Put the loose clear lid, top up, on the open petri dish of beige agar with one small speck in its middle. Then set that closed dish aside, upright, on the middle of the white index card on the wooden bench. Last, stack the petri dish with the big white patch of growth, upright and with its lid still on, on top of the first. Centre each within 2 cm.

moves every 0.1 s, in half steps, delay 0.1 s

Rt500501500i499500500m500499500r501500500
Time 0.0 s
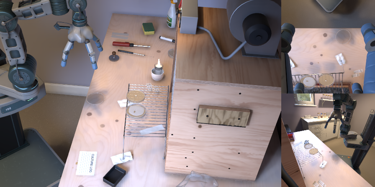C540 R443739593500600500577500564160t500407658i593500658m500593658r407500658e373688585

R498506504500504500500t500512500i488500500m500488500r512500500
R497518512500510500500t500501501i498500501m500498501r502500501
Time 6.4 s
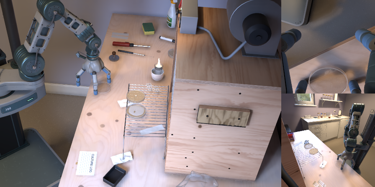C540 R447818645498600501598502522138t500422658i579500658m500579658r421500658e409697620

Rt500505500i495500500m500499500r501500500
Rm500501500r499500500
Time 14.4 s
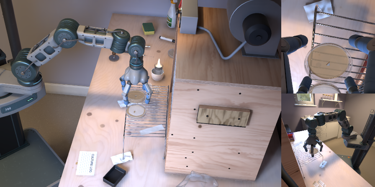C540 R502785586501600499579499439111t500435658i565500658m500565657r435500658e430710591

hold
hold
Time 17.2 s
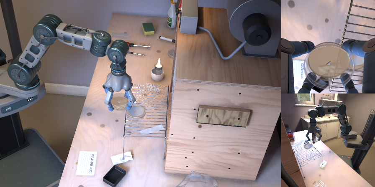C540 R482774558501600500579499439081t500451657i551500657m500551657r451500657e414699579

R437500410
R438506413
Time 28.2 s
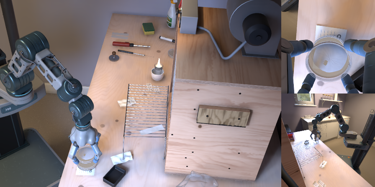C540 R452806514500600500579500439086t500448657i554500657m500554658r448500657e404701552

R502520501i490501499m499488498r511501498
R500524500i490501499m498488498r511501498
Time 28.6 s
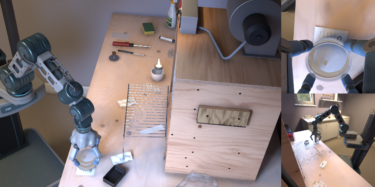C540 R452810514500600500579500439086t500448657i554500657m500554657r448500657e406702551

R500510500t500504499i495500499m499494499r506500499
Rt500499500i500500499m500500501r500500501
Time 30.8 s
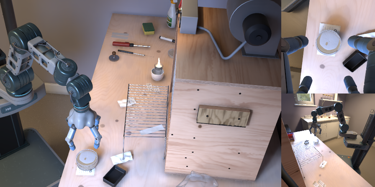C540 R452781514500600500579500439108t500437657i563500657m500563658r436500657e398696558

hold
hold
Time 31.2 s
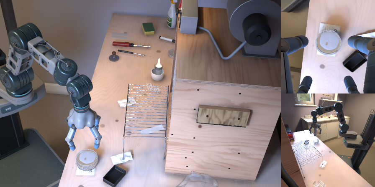C540 R452782514500600500579500439108t500437657i563500657m500563658r436500657e398696557

hold
hold
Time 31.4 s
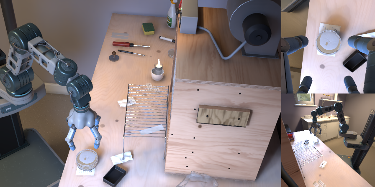C540 R452782514500600500579500439108t500437657i563500657m500563658r436500657e398696557

hold
hold
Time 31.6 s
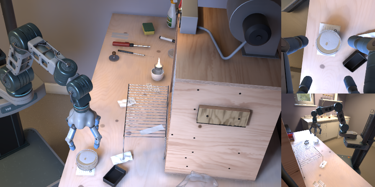C540 R452782514500600500579500439108t500437657i563500657m500563658r436500657e398696557

hold
hold
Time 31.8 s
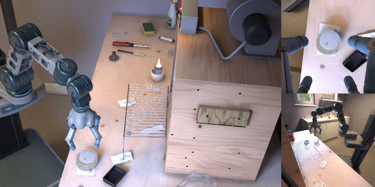C540 R452782514500600500579500439108t500437657i563500657m500563658r436500657e398696557

hold
hold
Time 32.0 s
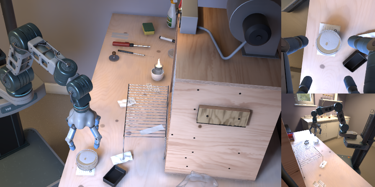C540 R452782514500600500579500439108t500437657i563500657m500563658r436500657e398696557

done
